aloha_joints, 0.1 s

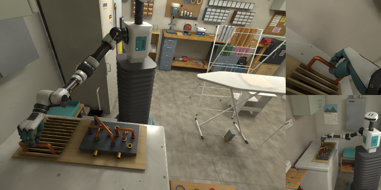R joints 30 47 53 42 -27 -3, 561 -698 105, 43 -20 -88, 80 -37 47, 10, tips 15 34 124, 24 58 126, 7 59 125, -10 40 64, -21 39 58. Torso joints 390. Base. Camera 1054 -396 695, -72 33 -61, 36 93 8
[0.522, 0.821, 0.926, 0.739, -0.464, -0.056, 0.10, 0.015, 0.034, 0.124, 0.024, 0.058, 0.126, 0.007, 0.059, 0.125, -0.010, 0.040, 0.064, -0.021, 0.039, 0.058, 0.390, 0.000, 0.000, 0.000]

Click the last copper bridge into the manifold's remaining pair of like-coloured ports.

[0.519, 0.827, 0.939, 0.733, -0.473, -0.043, 0.00, 0.018, 0.056, 0.116, 0.022, 0.046, 0.121, 0.005, 0.048, 0.120, -0.010, 0.040, 0.061, -0.020, 0.040, 0.055, 0.390, 0.000, 0.000, 0.000]
